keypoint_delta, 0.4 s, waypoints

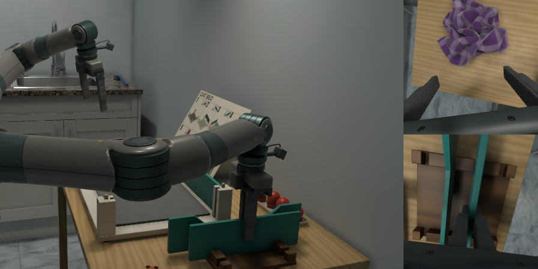R 134 505 1032, 1 100 0, 38 0 -93, 10. L -378 326 1691, 8 97 23, 62 13 -77, 128. Base. Camera 565, 1 25 97, 100 -5 0

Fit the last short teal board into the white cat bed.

R499399501504500492497501510 L500500500 B500500500
